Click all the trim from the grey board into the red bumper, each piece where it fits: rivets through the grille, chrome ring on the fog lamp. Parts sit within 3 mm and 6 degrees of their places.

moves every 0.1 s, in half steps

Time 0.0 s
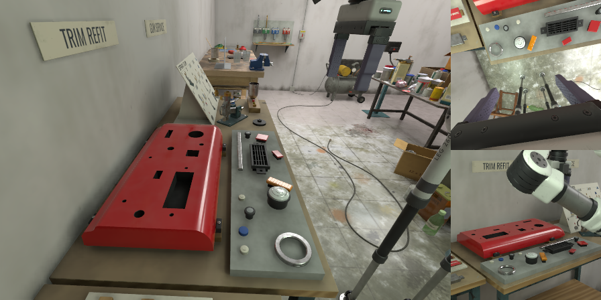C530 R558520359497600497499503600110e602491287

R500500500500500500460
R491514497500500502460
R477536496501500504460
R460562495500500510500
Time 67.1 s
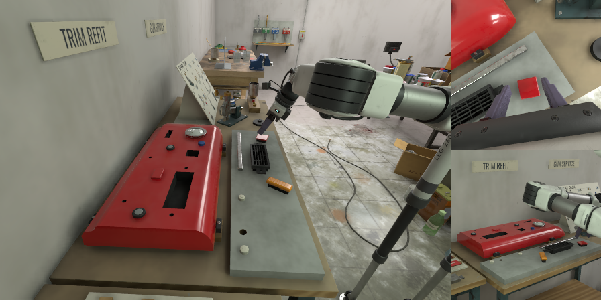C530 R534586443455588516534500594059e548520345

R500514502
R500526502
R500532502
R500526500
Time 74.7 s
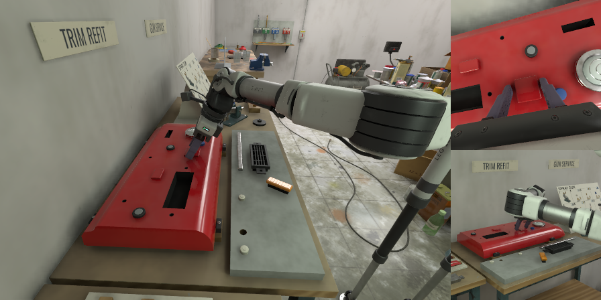C530 R474582390453588501502500600054e556524318

R502502502
R508476499500496498500
R519450494500492498530
R551454481500480498500
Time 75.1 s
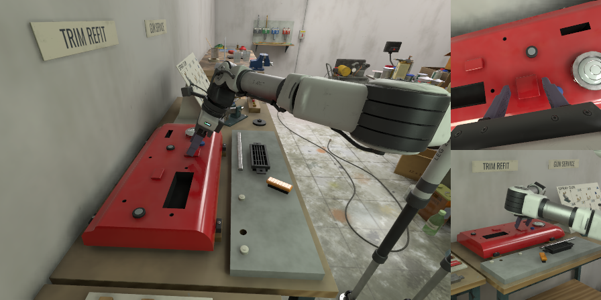C530 R476576390453588500499500600069e557521318

R586482468500470498500
R597498462500464498500
R593502465501460496500
R587502466501460496500
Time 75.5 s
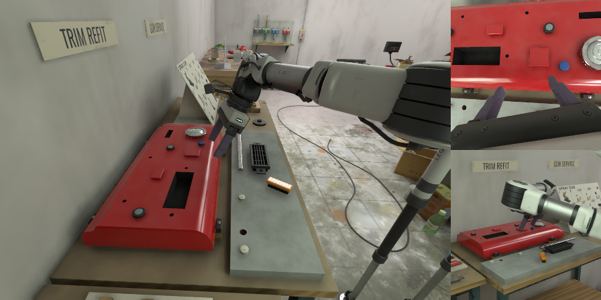C530 R494574383456589489475499597085e562515310

R586502468499460496500
R584500469499460496500
R582502469501460496500
R581502467501460496500
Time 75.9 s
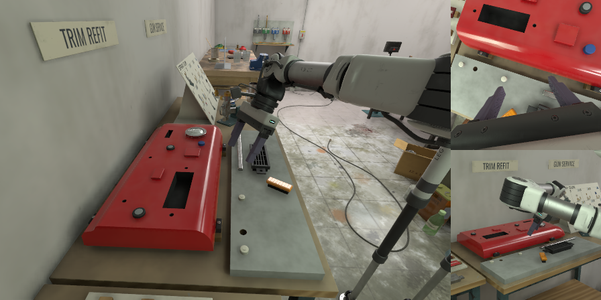C530 R512574377462590478448499586085e566512306

R586502468501460496500
R590506468501460496500
R590516468501460496500
R572534473502466498500
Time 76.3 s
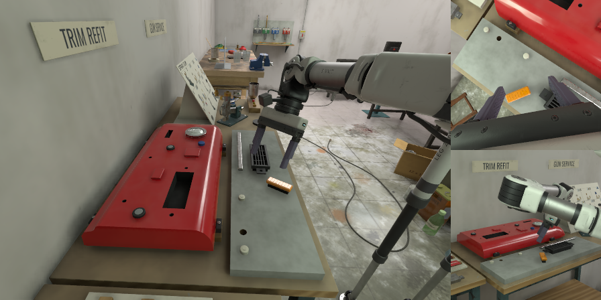C530 R530575370472591470426499567085e570510302

R551548481502474498500
R528548489502482498500
R511538496502488498500
R504524499
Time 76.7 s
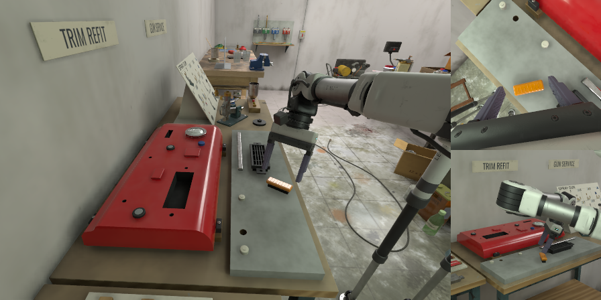C530 R537584367477592467417499556085e570514300

R500510502
hold
hold
hold
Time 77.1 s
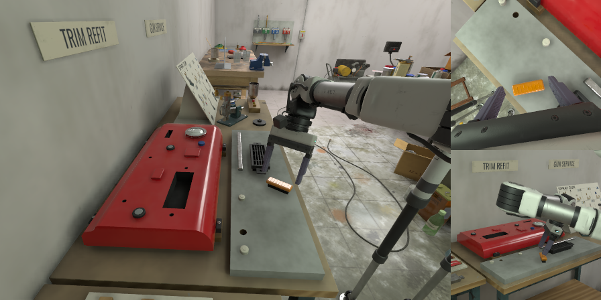C530 R537586368478592467417500555085e569515300

R500514500
R500528502
R500532502
R500526502
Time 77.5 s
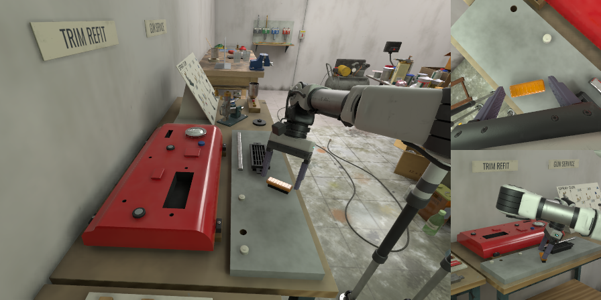C530 R537591368478592467417500556085e568517301

R500518500
R500510500
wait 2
R500500500500500500460
R500500500500500500460
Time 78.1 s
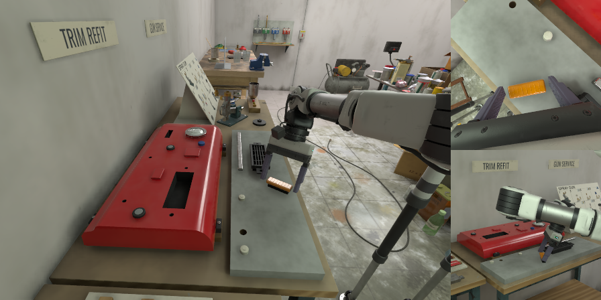C530 R537593368478592467417500555085e568518301

R500500500500500500460
hold
R500500500500500500460
R500500500500500500490
R500500500500500500490
R500500500500500500490
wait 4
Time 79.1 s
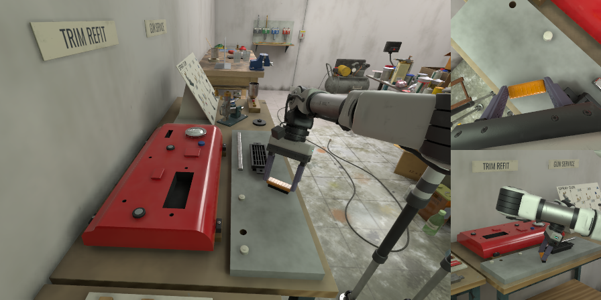C530 R537593368478592467417500555070e568519301

R498478500500504500500
R496452503500510500500
R486430511500520500500
R475420519500528500500
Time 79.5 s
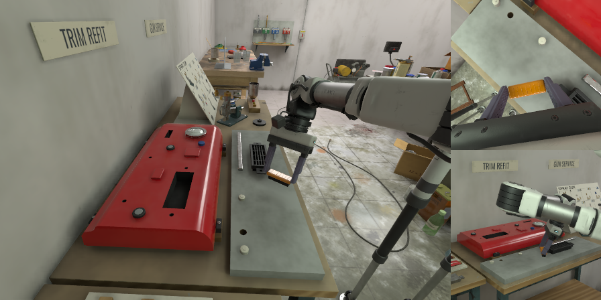C530 R536584369475592469421499562070e570514301

R461428529500532500500
R448446538500534500500
R441464545500536500500
R439478545500536500500
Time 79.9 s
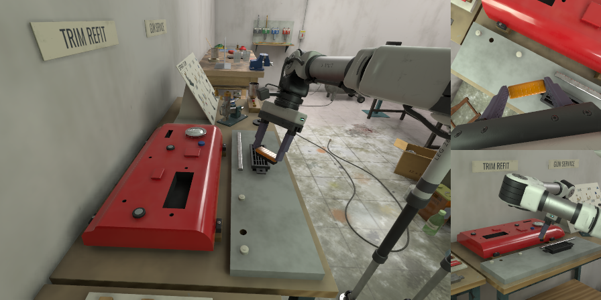C530 R526572376469592476439500579070e568509304

R439488545500536500500
R441494545500536502500
R441498547500536502500
R439500547502534500500
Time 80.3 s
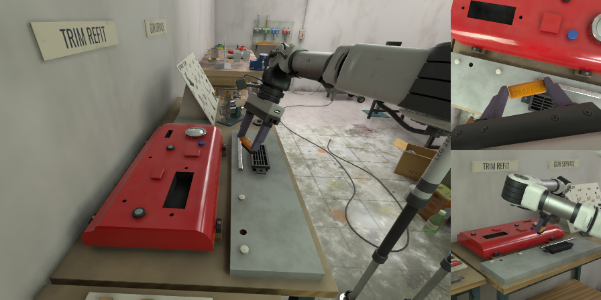C530 R513570386463592484462500592070e564511310

R436502548502534500500
R434500549500536502500
R430500553500536502500
R429500555500534502500
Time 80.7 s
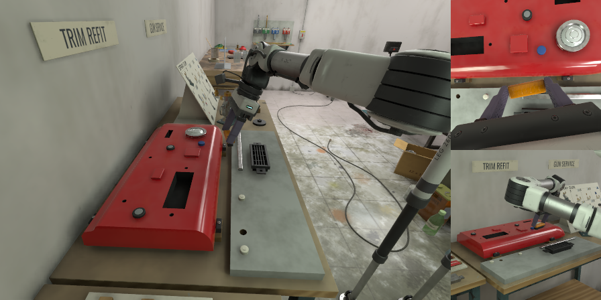C530 R499570396461592494487500599070e558514317

R436500550500526500500
R448500540500520500500
R470500524
hold
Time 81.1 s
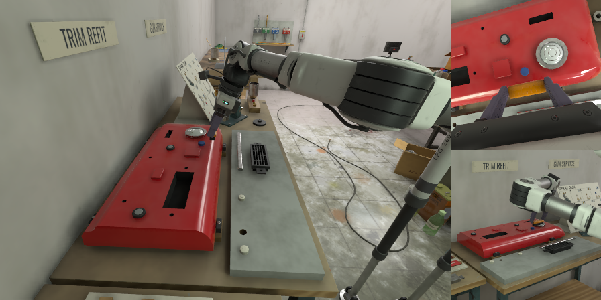C530 R488570405461592500502501600070e554517326

R498498500500500502500
hold
B501500500
B509497500
